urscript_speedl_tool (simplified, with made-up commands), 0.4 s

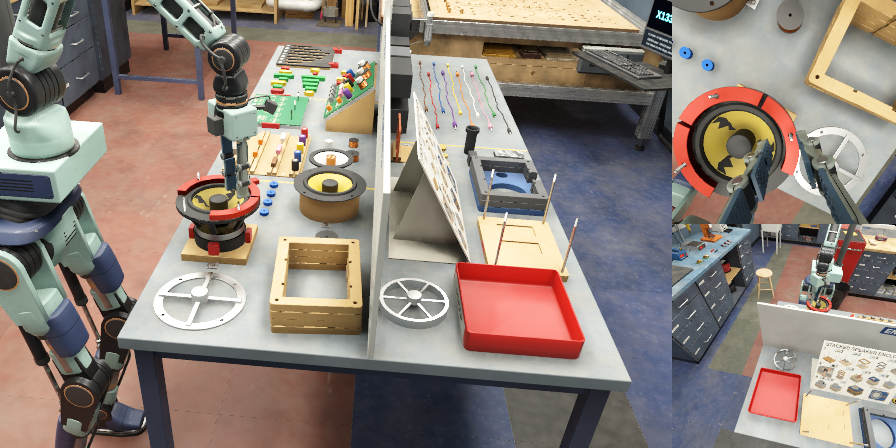R -186 634 1174, 1 100 0, 64 0 -77, 34. Base. Camera 831, 2 53 85, 100 -4 0

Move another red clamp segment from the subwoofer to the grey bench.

speedl(in_tool([-0.010, 0.019, 0.005, 0.01, -0.01, -0.03]), a=5)
rq_move(192)
set_base([0.000, 0.000, 0.000])
